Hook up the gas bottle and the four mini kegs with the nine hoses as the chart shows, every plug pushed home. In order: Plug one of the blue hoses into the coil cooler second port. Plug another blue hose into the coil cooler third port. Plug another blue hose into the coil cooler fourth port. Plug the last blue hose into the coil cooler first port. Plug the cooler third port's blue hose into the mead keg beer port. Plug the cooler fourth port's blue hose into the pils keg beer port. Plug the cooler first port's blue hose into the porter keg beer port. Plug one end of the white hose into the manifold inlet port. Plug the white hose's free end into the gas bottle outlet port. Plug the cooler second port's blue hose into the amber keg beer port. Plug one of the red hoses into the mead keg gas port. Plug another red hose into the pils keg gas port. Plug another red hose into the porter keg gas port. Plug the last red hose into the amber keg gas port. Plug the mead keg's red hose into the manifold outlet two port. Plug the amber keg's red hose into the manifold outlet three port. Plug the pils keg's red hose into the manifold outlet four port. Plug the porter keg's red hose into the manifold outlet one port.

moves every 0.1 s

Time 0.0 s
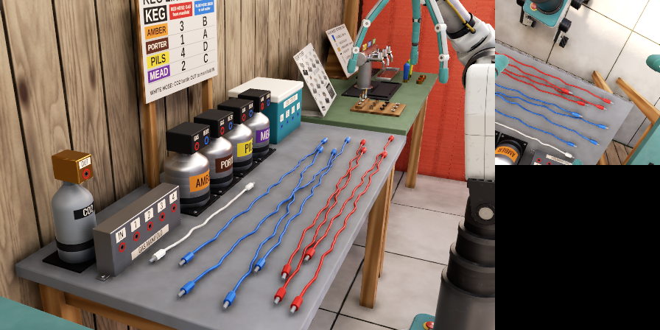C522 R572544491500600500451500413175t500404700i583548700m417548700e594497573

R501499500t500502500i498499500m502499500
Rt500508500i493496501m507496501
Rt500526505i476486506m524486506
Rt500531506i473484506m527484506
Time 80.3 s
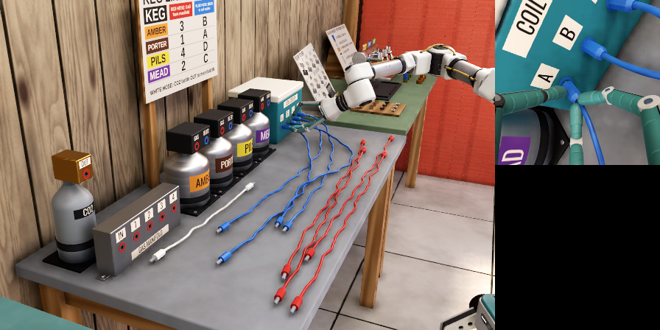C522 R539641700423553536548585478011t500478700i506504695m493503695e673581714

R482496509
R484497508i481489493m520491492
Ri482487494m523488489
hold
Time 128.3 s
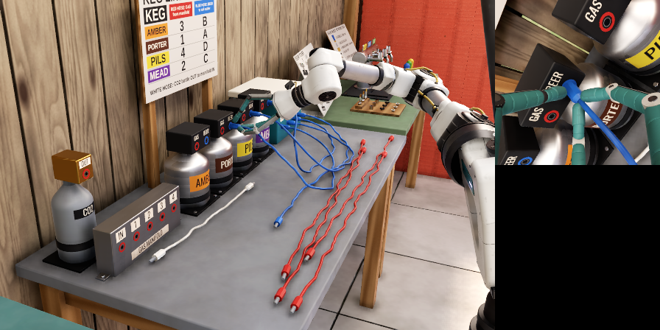C522 R493610604423552537547586478014t500479700i512504695m496504694e626584619

R500501500
R505503498
R507502497
R506500497
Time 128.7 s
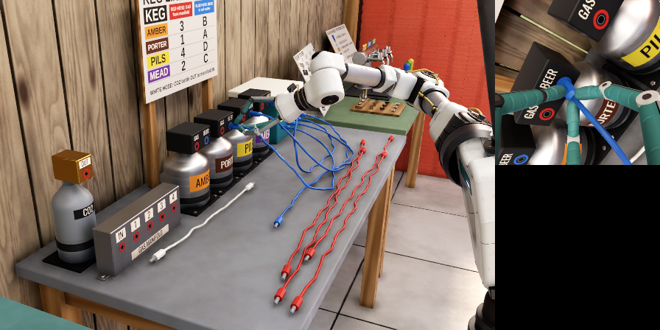C522 R494612603422551537546586479014t500477700i510496695m495496694e628585619

Rt500502499i478494492m524491488
hold
hold
Ri478495491m524492487
Ri477493490m524491487
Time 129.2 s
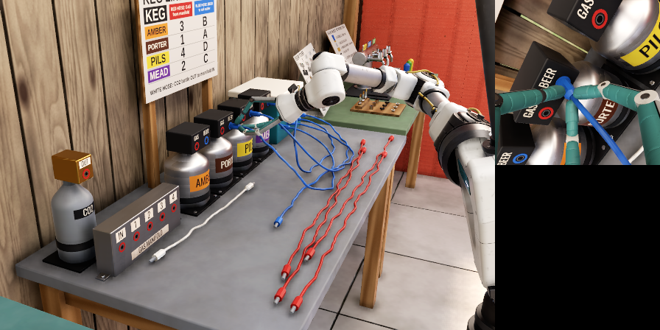C522 R494612603422550537546586479015t500477700i510495695m495495694e629586619

Ri512514505m483517506
R502497497t500503500i513520506m480520507
R503498497t500503500i516519506m479522507
R504498497t500501500i503506501m496505501
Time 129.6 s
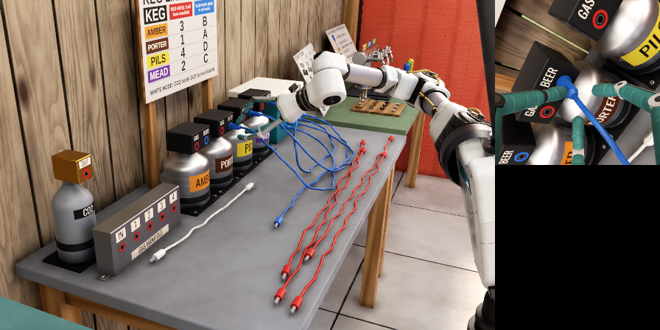C522 R495611603422550537546587479040t500479700i524515701m475517701e629586619

R505494496i496498499m504497499
R507487494i495496499m506494499
R507479486500498500500t500499500m503497499
R505474474500496499500
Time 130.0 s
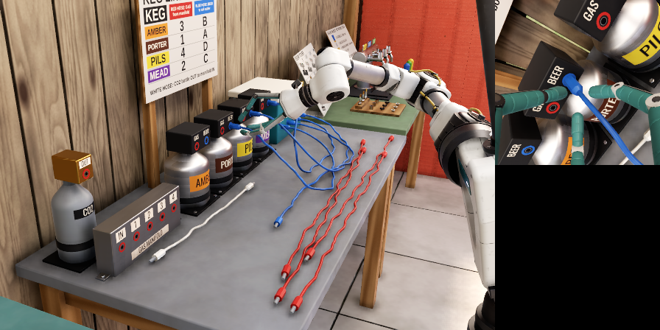C522 R497607600421550536546586479031t500479699i519511700m481511700e630585618

R501476460499491498500
R494484449499486496500
R488495443498482495500
R483504441498479494500
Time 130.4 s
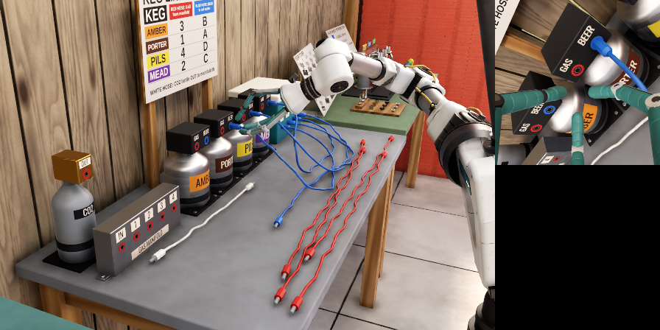C522 R494603584419554523552584486031t500478699i519511700m481511699e624582618

R480511441498478494500
R479516442499478494500
R478520443499478495500e473488497
R477522444499478495500
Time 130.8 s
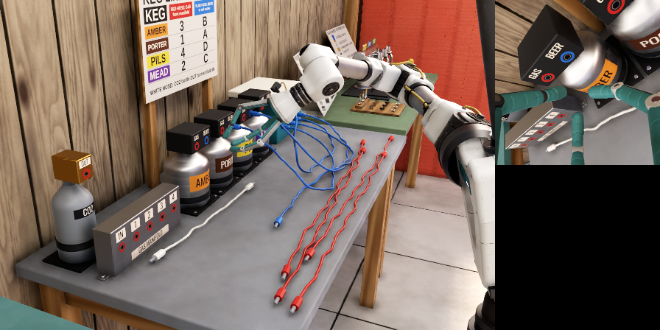C522 R487610564420560502560580499031t500478699i519511700m481511699e614579618

R476523445500478495500
R475525446500478494500
R474527447501478494500
R474527447501478494500e457498489
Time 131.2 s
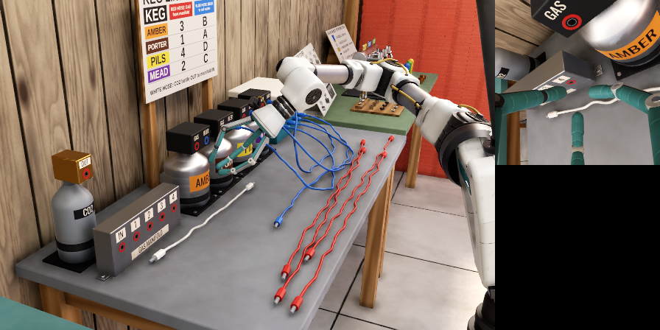C522 R479618545426566483564575515031t500478699i519511700m481511699e601576615

R474528447501478495500
R473529447502478495500
R473530448502479495500
R473531449502479495500
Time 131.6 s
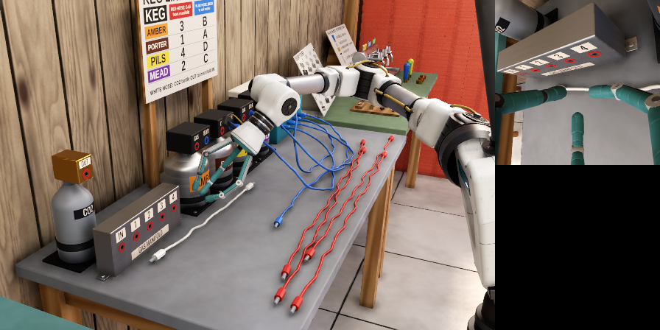C522 R470629527437571468563571532031t500478699i519511700m481511699e585576610

R475530453502480496500
R477528458502482497500
R482524466502486498500
R486519474
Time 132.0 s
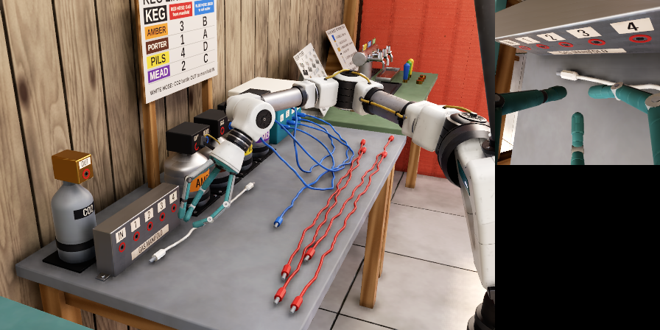C522 R463639513447574459559567546031t500478699i519511700m481511699e570581602

R491513482e484506489
R496507490500498500500
R499502495500499500500
hold
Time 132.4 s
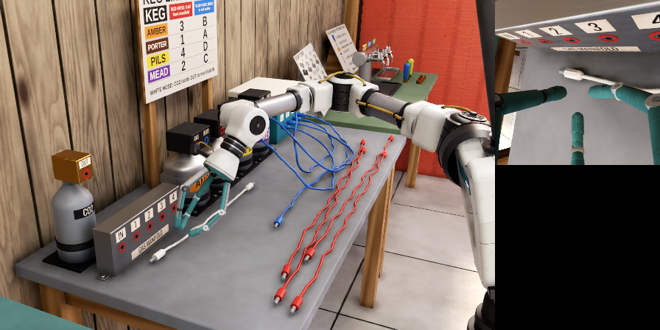C522 R462641510449574457557567547031t500478699i519511700m481511699e566582600

hold
R501499499
R499500498
R488507495
R475515492500501500500
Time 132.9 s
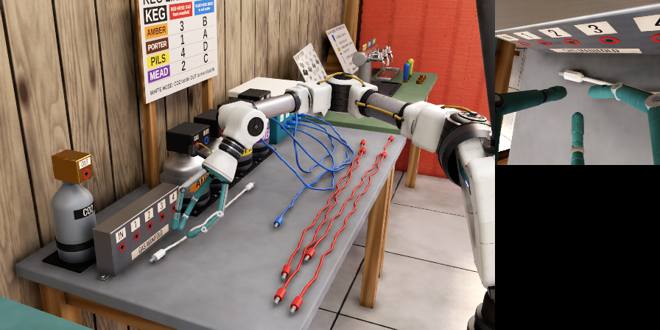C522 R460643510449574457558567547031t500478699i519511700m481511699e565583599

R469522490
R471523490
R481522493
R490518495
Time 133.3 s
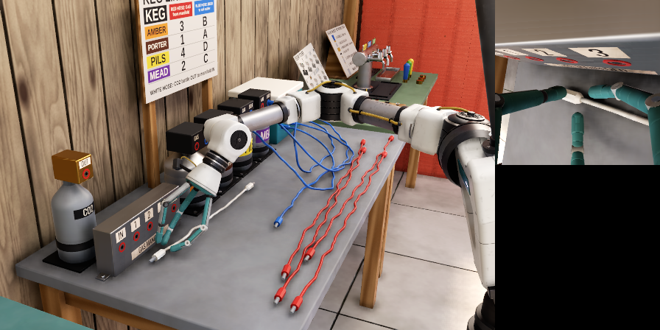C522 R451650507449575457558567547031t500478699i519511700m481511699e558587593

R497514497
R499509498
hold
R501504499
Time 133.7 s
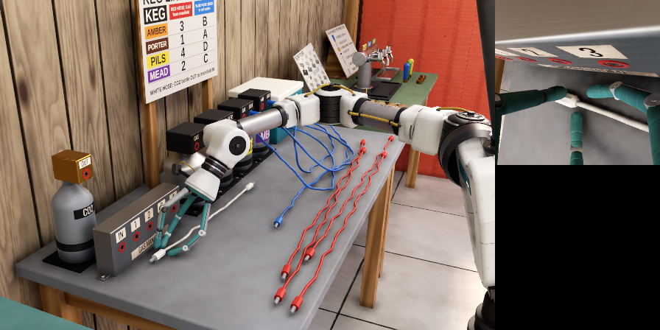C522 R450653507448574457558567546029t500478699i518508699m481509699e557589593

hold
Ri501504500
Rm500503501
Ri501505501m500504501
Ri476489492m524489492
Ri476489491m524489491
